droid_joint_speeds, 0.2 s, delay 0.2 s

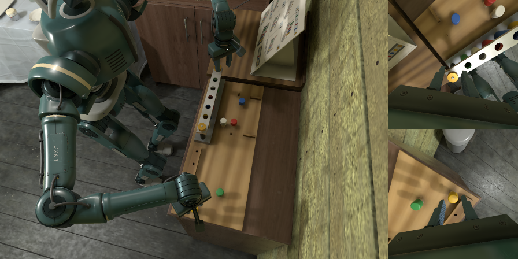R joints 67 69 -78 98 -99 81 73, 439 -388 69, 0 0 -100, -71 -70 0, 38. L joints 93 41 -97 108 -90 85 -161, 431 152 146, 0 0 -100, -75 -66 0, 38. Torso joints 399. Base. Camera 543 -555 917, -18 46 -87, 97 24 -7

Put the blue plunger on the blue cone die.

[0.00, 0.00, 0.00, 0.00, 0.00, 0.00, 0.00, 0.66, -0.21, -0.62, -0.03, -0.93, -0.06, -0.12, 0.41, 0.65, 0.000, 0.000, 0.000, 0.00]
